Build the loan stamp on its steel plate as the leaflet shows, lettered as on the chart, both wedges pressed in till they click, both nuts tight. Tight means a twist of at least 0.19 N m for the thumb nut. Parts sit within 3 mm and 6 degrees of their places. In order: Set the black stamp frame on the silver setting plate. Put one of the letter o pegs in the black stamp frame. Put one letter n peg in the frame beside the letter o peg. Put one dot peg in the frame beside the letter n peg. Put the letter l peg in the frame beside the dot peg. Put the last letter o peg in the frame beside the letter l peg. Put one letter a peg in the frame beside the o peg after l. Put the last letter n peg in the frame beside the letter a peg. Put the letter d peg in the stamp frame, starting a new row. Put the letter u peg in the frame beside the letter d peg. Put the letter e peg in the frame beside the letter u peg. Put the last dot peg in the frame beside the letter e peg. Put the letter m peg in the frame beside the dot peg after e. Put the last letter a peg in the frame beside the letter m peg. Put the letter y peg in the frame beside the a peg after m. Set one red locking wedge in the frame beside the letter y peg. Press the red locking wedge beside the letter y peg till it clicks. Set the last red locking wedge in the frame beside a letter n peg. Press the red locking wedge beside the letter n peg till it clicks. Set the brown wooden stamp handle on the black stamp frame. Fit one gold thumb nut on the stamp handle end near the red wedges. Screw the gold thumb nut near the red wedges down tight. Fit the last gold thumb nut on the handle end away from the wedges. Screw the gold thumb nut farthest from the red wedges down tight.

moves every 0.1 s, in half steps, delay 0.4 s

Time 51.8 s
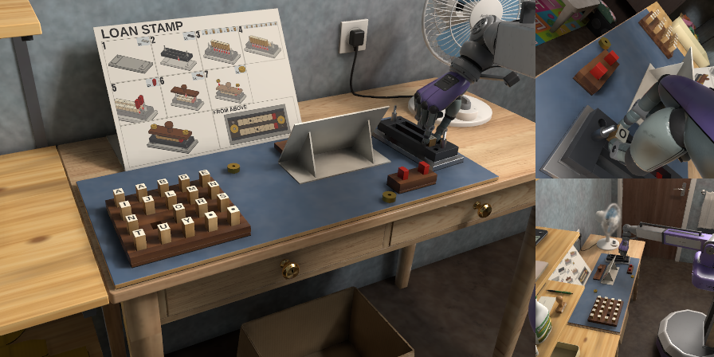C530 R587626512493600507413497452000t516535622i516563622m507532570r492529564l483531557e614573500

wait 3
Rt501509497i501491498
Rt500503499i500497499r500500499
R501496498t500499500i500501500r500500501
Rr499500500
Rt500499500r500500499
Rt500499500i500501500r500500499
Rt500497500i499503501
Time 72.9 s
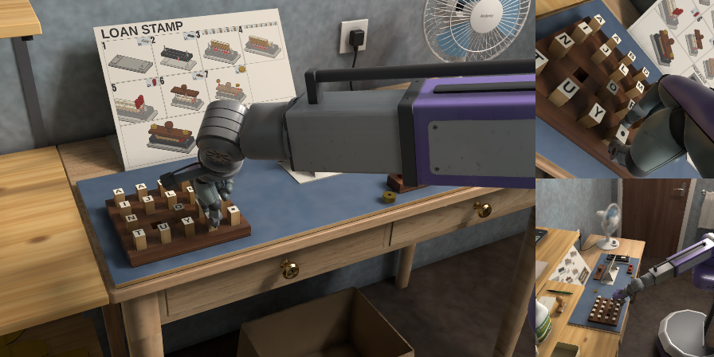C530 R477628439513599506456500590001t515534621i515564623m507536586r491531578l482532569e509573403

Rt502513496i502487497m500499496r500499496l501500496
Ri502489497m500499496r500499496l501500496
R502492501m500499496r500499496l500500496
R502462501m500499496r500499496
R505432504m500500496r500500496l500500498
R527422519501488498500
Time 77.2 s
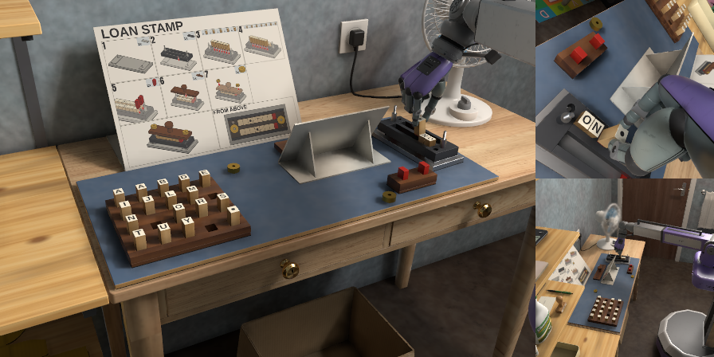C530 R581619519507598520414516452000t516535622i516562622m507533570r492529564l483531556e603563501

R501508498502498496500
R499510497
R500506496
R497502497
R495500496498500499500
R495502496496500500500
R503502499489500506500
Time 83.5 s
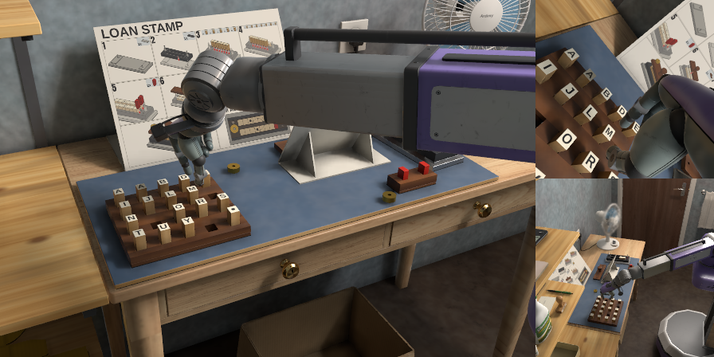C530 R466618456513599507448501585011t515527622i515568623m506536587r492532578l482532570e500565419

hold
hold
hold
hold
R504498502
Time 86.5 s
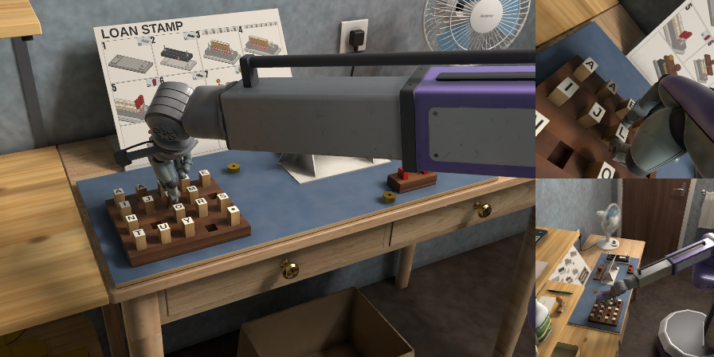C530 R459628456513599506457500590000t515535621i515564622m506536585r492531577l482532569e490573418

Rm500499496r500499496l501500496
R502490501m500499496r500499496l501500497
R502460501m500499496r500499496l501500497
R506426502500498500500m500499496r500499496
R522408509500488500500m500499496r500499496l500501498
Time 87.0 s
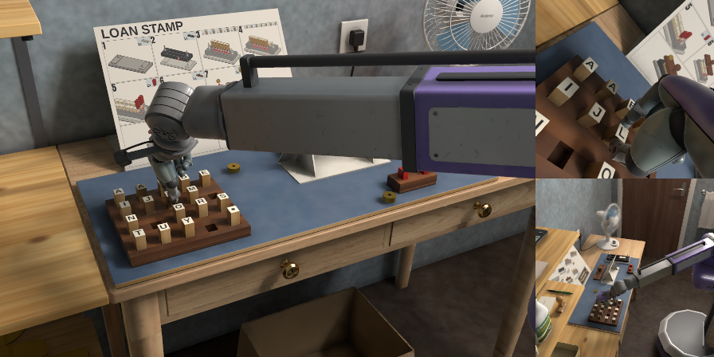C530 R459628456513599506457500590000t515535621i516563622m507533579r492530571l483530562e490573418

R541406521499476497500
R569428537499468497500m500500497r499500497l500501499
R589450547499464497500
R601466554499464497500
R603468555499464497500
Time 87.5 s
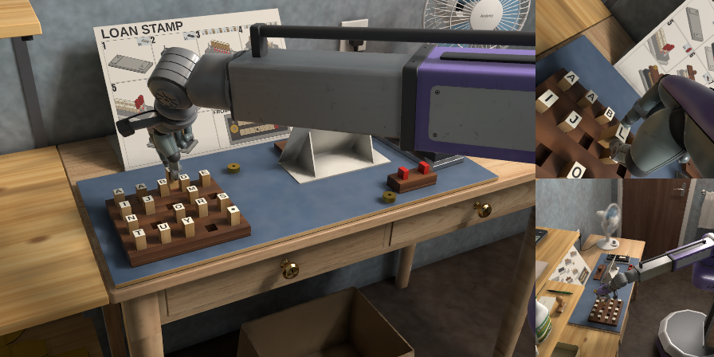C530 R461614457513599507452500588000t515535621i516563622m507532573r492528566l483530558e492563419

R604468557500464496500
R603468555500466496500
R604466557500464496500
R603468555500464496500
R603468555498464495500
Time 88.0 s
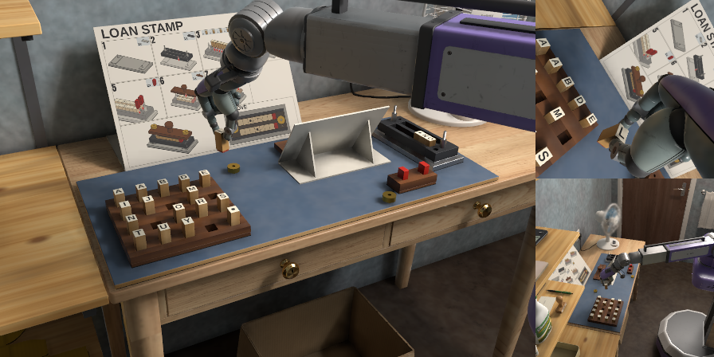C530 R483603469513599510428503569000t515535621i516563622m507532571r492528565l483531557e517552431

R605470555498466495500
R606476558499464497500
R606486558499464497500
R608492559500464496500
R607496556498466495500
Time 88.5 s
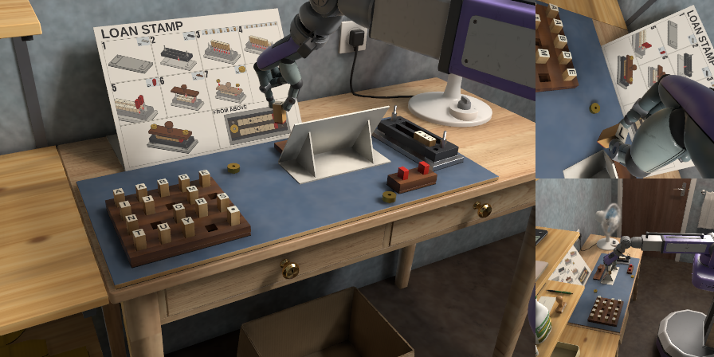C530 R511594485513598513409506541000t515535621i516563622m507532571r492528565l483531557e547543450

R609498557498464495500t500509497m500501499r500501498
R608500559500464496500
R606500558500464496500
R604502557500466496500
R605508555498466495500
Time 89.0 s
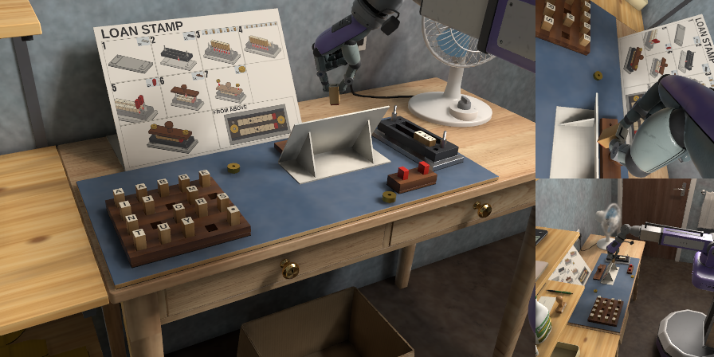C530 R535592498511598516401509514000t515535621i516563622m507532571r492528564l483531557e566542465

R603522555498466495500
R594546551498464495500
R582568544500464496500
R567584536500466496500
R559588530500468494500
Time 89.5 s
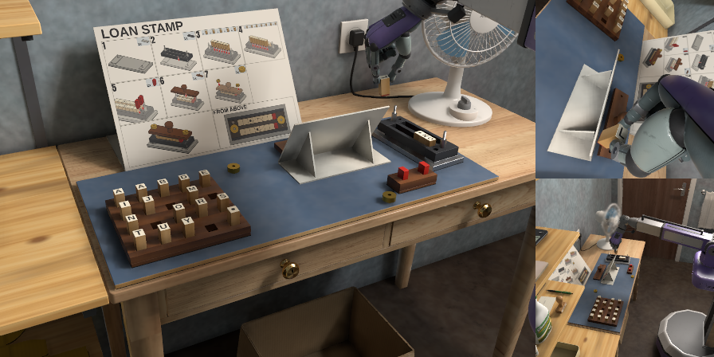C530 R561594512508598518402512484000t515535621i516563622m507533570r492529564l483531556e587542485

R537578519500476496500
R517560507499484497500
R504534500
R501510498501498498500
hold
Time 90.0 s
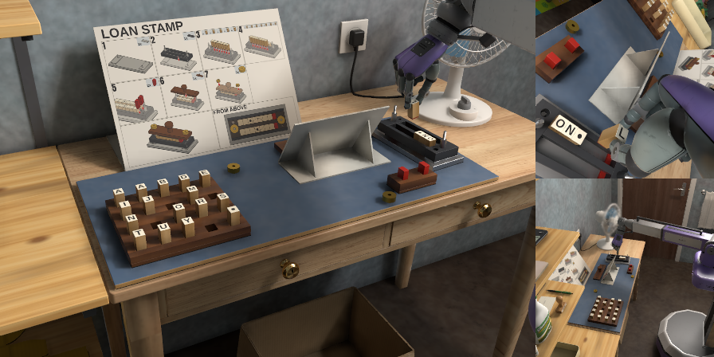C530 R579614523506598520412515454000t515535621i516563622m507533570r492529564l483531556e602559504

hold
R501498498
Rt502509497
hold
R499498497
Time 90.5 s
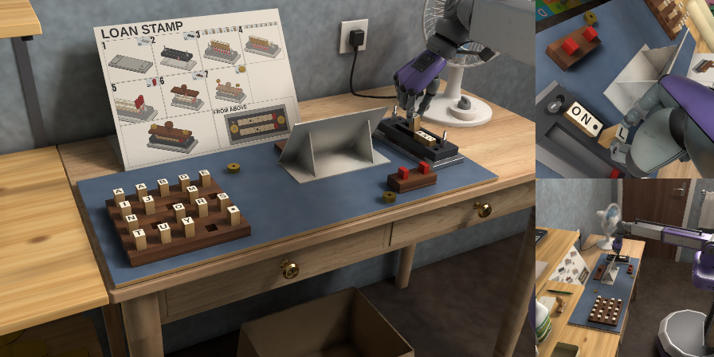C530 R579619523506598520414515452000t515535621i516563622m507533570r492529564l483531556e602563505

hold
hold
hold
hold
R503504499
R503508499499500502500
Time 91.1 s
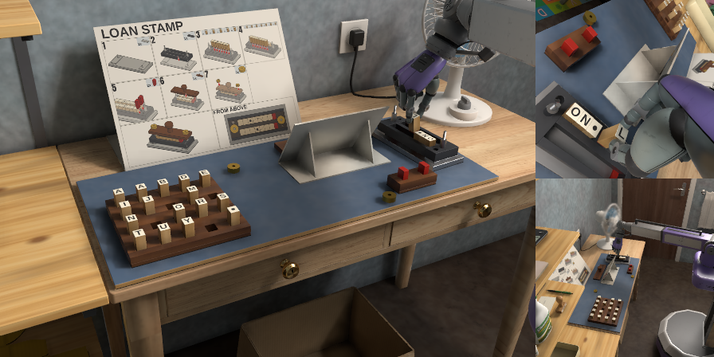C530 R579619523506598520414515452000t515535621i516563622m507533570r492529564l483531556e602563505

R503510499
R501506498
R500504496
R495502496498500499500
R493500495496502500500
R498502499491502505500
R508504501487500512500
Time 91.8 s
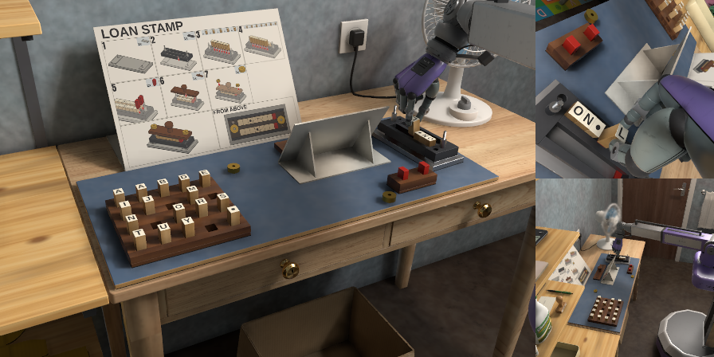C530 R579621523505598520414514452000t515535621i516563622m507533570r492529564l483531556e602564505

R512506503485500516500
R512508503488500514500
R510510502490500513500
R509510499494500510500
R505510498
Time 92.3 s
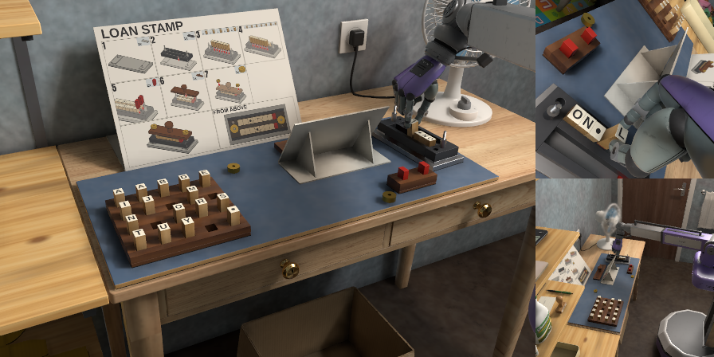C530 R579622522502599514413509452000t515534621i516562622m507533570r492529564l483531556e603566507

R503508497
R501508498
R501506498
R501504498
hold
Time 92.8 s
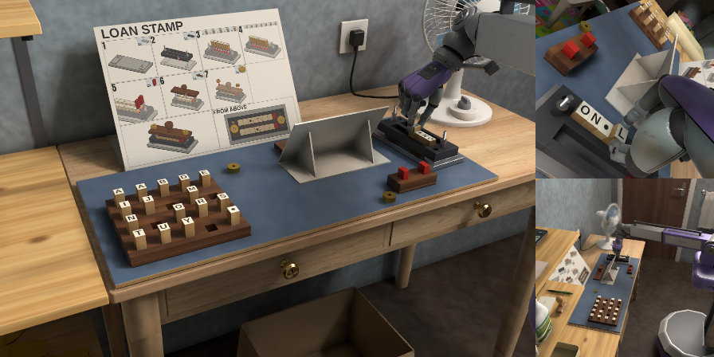C530 R580625523493600507413497451000t515534621i516563622m507533570r492529564l483531556e609571511

hold
Rt501508498
Rt500504499i500495499r500500499
Rt500500499i500501500r500500501
Rt500500499r499500500
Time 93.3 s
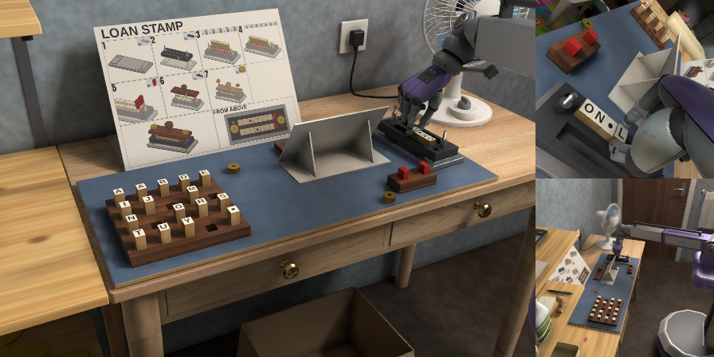C530 R580626522493600507413497451000t515534621i516563622m507533570r492529564l483531556e609573511

Rt500499500i500501500r500500499
Ri500501500r500500499
Rt500498500i500502500
R501496498
R501494498t500498500m500500503r500500502l500500502
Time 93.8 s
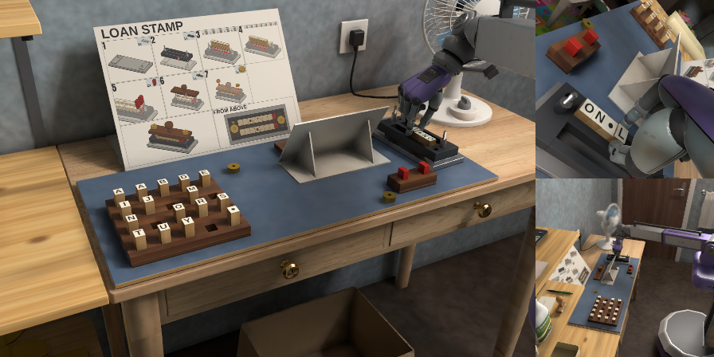C530 R580626522493600507413497451001t515533621i516564622m507533570r492529565l483531557e609573511

R501488498t500496500i499502500m500502505r500500503
R501478498t500496501m500501508r499501509l500500508
R493452486500508500500m499502511l500499508
R479422468500520500500l500501508
R462412444500530500500i500501501m500502504r500501503l500501505
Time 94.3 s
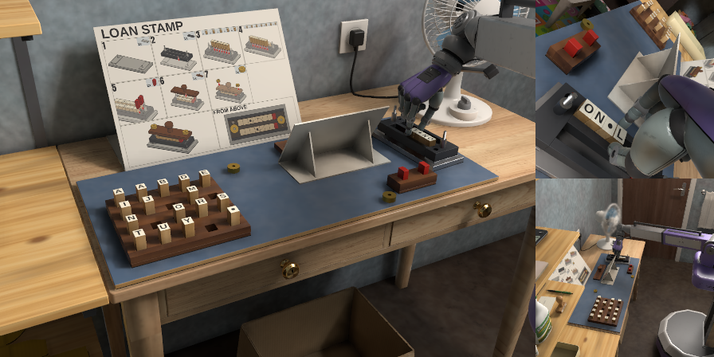C530 R580626522493600507413497451003t515531621i516566622m507533571r492529565l483531557e609573511

R447422429502534501500m500501503r500501503l500502504
R435452415502536501500m500501503
R426480410501538498500r500501502l500501502
R421500408500538500500m500501502l500501502
R418506410500538500500
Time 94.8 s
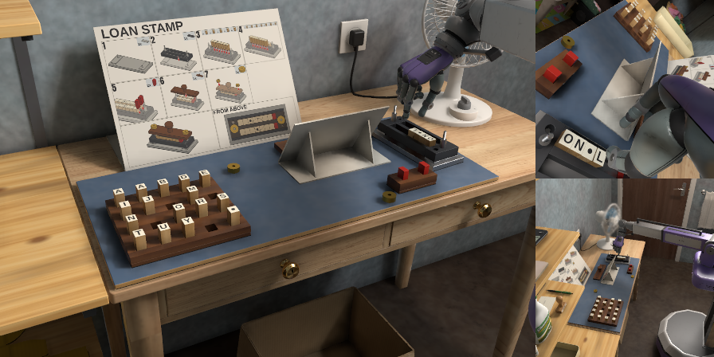C530 R577613517494600508408497462010t515527622i515568623m506535583r491530575l482531567e606561502

R416508414502538501500m500500501
R413510417502538501500l500500501
R409510420502536501500
R406510423500536500500
R404510427502536501500
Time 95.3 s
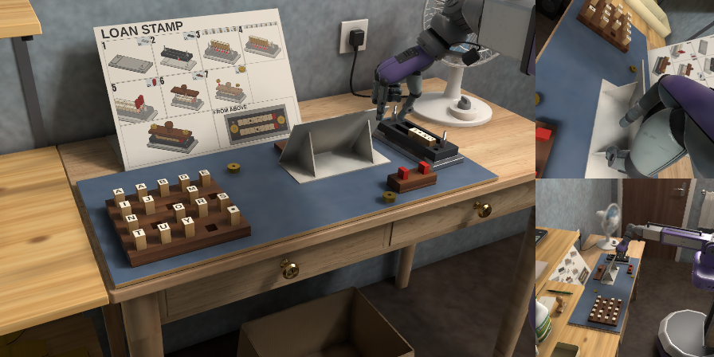C530 R556608493499600510400499497011t515527622i515569623m506537587r492532578l482533570e589556466

R403510430502538501500
R400510433502538501500
R396510436500538500500
R395510440500536500500
R393510444502536501500
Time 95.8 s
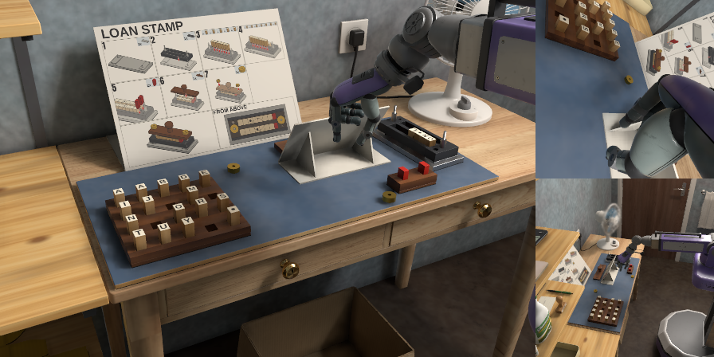C530 R533611474503599511404500529011t515527622i515569623m506536587r492532578l482532570e569558441

R392510448502538501500
R390510451502538501500
R390510458500538500500
R387510459500538500500
R386510462502538501500
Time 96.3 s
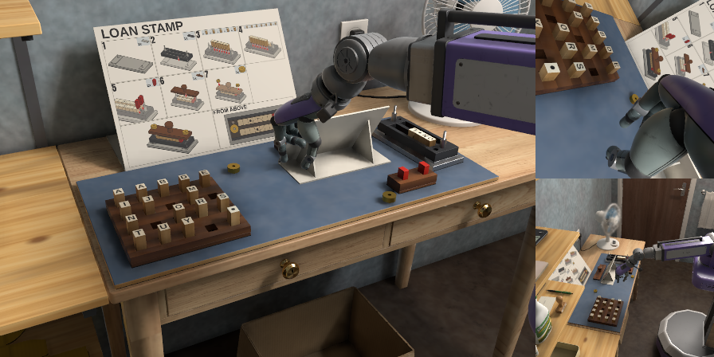C530 R509614461507599510417500555011t515527622i515569623m506536587r492532578l482532570e549560426

R386510467502538501500
R397518471500534500500
R418528480500528500500
R449526488500518500500
R480512496502508501500
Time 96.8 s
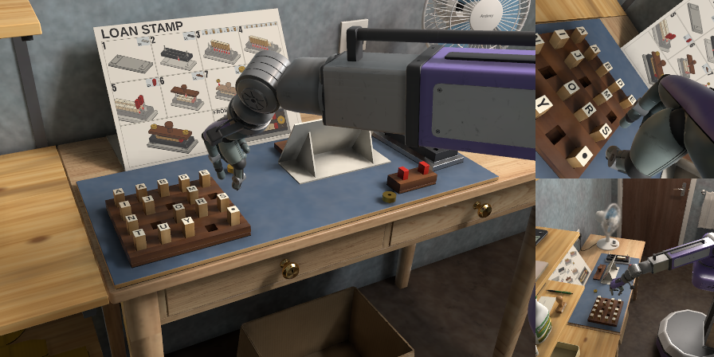C530 R481617450511599508439500579011t515527622i515569623m506536587r492532578l482532570e518563414

R498500499
R503498499
hold
R503502499
R503510499
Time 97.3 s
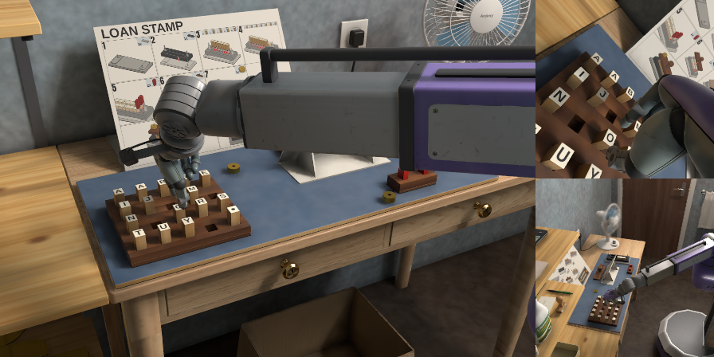C530 R463622445513599506457500590011t515527622i515569623m506536587r492532578l482532570e496568409

R502520501498500499500
R500526500
R500524500
hold
R503502499
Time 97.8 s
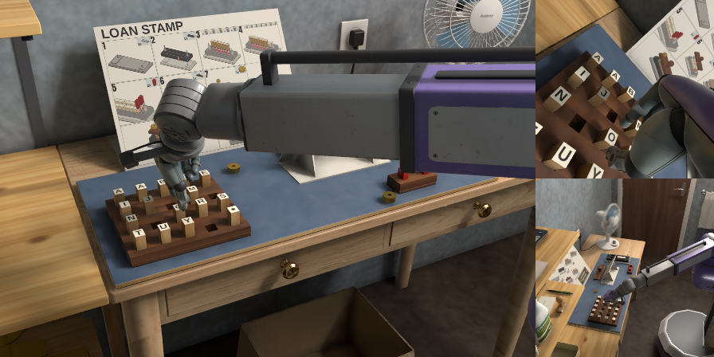C530 R463623445512599507456499590011t515527622i515569623m506536587r492532578l482532570e496569409

hold
hold
hold
hold
R502498501
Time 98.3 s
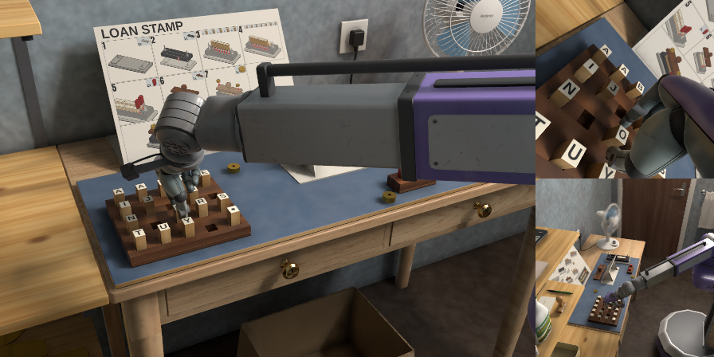C530 R463628445513599506456500590011t515527622i515569623m506536587r492532578l482532570e495573409

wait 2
R502496501t500501500i500498500
Rt500505500i500494500
Rt500506500
Rt500505500i501495499
Rt500505500i501495499
Rt500501499i500501500
Rt501506497i501496499m500499499r500499498l501500499
Rt501511496i501490498m500498496r500499496l501499496
Rt502513496i502486497l502499496
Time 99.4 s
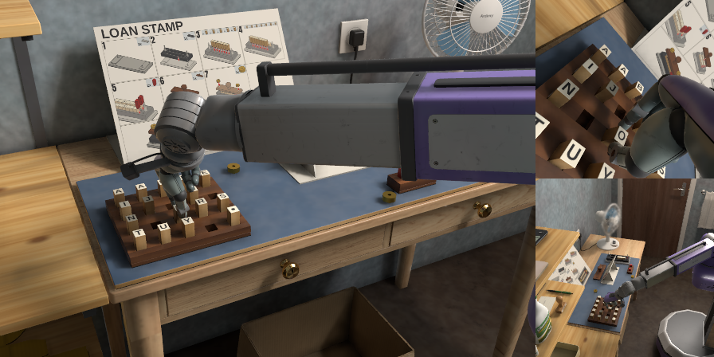C530 R463627445513599506456500590003t515532622i516563622m506536587r492532578l482532570e495573409

Rm500498496r500499496l502499496
Rt501513496i502486496m500498496r500499496l501499496
Rt501514495i502488497m500498496r500499496l501499496
Rm500499496r500499496l501499496
Rm500499496r500499496l501500496
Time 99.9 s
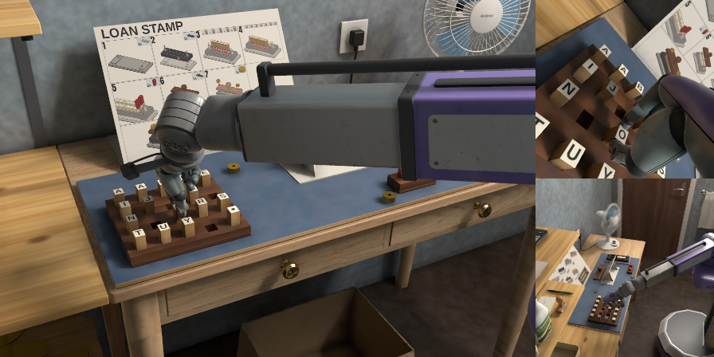C530 R463627445513599506456500590000t515534621i516562622m506535584r492531576l483532567e495573409

R503488499m500499496r500499496
R503454499m501499496r500499496l500500498
R509422504500496500500m501499496r500499496l500500498
R524406516500484500500
R546414531499474497500m500500497r500500497l500501499
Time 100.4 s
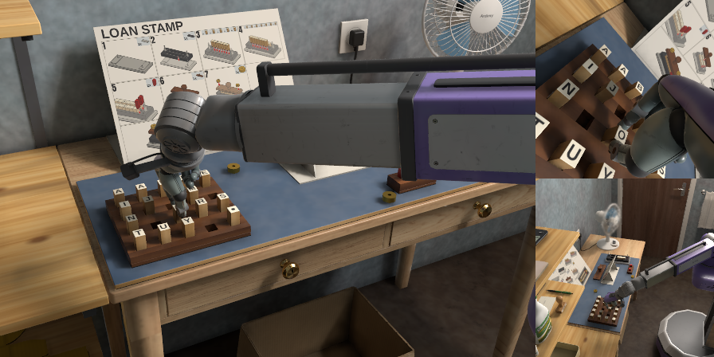C530 R463627445513599506456500590000t515534622i516561622m506532578r492529570l484530561e495573409

R572438551500468496500
R589462562498466495500
R599476566497464497500t502513495m500501498r500501498
R598476568499464497500
R598476568500466496500
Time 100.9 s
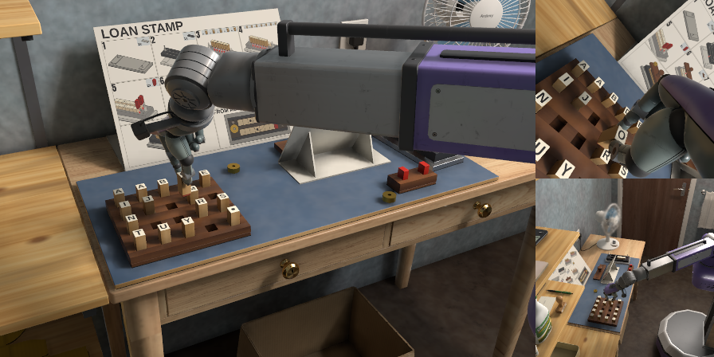C530 R467611448513599507448501585000t515534622i517561622m507531573r492528566l483531557e502558412

R598476568500466496500
R598476566500466496500
R600474568500464496500
R598474568498464495500
R598476568498464495500
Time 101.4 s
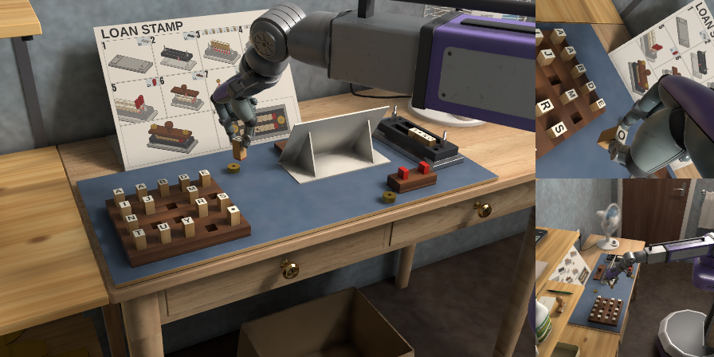C530 R491604465514599510425504566000t515533622i517561622m507532570r492529564l483531556e527551429

R600476568500464496500
R598476566500466496500
R600476567500466496500
R600480568498464495500
R600488568498464495500
